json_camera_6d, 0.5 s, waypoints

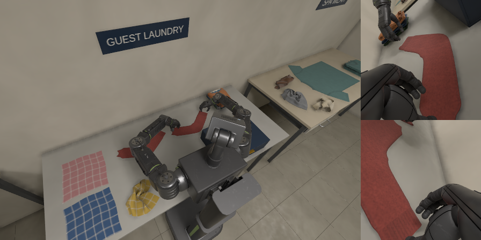R 216 -84 1464, -4 54 84, -100 -5 -2, 37, tips 12 15 104, 18 64 106, 4 64 105, -11 65 102, -23 66 92. L -39 71 1320, -5 64 77, -74 50 -46, 37, tips 13 -15 104, 18 -64 105, 3 -64 105, -10 -65 102, -23 -66 92. Base. Camera 1116, 5 -64 -77
{"right": {"position": [0.216, -0.084, 1.464], "rotation": [-0.032, 0.840, -0.542, -0.999, -0.051, -0.020], "gripper": 0.037, "thumb": [0.012, 0.015, 0.104], "index": [0.018, 0.064, 0.106], "middle": [0.004, 0.064, 0.105], "ring": [-0.011, 0.065, 0.102], "little": [-0.023, 0.066, 0.092]}, "left": {"position": [-0.039, 0.071, 1.320], "rotation": [0.674, 0.589, -0.445, -0.737, 0.498, -0.457], "gripper": 0.037, "thumb": [0.013, -0.015, 0.104], "index": [0.018, -0.064, 0.105], "middle": [0.003, -0.064, 0.105], "ring": [-0.010, -0.065, 0.102], "little": [-0.023, -0.066, 0.092]}, "base": [0.000, 0.000, 0.000]}

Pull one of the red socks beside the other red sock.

{"right": {"position": [0.213, -0.059, 1.495], "rotation": [-0.038, 0.832, -0.553, -0.994, -0.091, -0.067], "gripper": 0.037, "thumb": [0.012, 0.014, 0.104], "index": [0.018, 0.064, 0.106], "middle": [0.004, 0.064, 0.106], "ring": [-0.011, 0.065, 0.102], "little": [-0.023, 0.066, 0.092]}, "left": {"position": [-0.041, 0.096, 1.350], "rotation": [0.674, 0.589, -0.445, -0.737, 0.498, -0.457], "gripper": 0.037, "thumb": [0.013, -0.015, 0.105], "index": [0.018, -0.064, 0.105], "middle": [0.003, -0.064, 0.105], "ring": [-0.010, -0.065, 0.102], "little": [-0.023, -0.066, 0.092]}, "base": [0.000, 0.000, 0.000]}
